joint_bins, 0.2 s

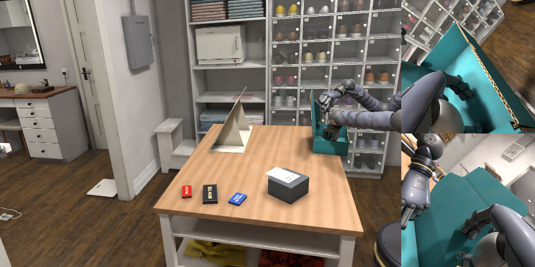R joints 33 27 -17 108 59 -60 -26, 601 -112 1000, 47 31 -83, 47 70 53, 29, tips 15 24 124, 24 71 126, 6 66 124, -10 41 66, -21 39 59. L joints 80 32 -95 82 109 -47 -58, 565 47 858, 15 -3 -99, 6 100 -2, 48, tips 15 -15 124, 24 -79 125, 7 -78 125, -10 -40 66, -21 -39 59. Torso joints 670. Base. Camera 725 1599 1523, 31 -88 -36, -95 -31 -7

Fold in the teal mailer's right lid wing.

132 117 121 124 97 132 144 84 128 128 128 128 128 128 128 129 128 128 128 128 128 128 128 128 128 128 128 128 128 128 126 128 128 128 128 128 128 128 128 128 128 128 128 128 128 128 128 128 128 128
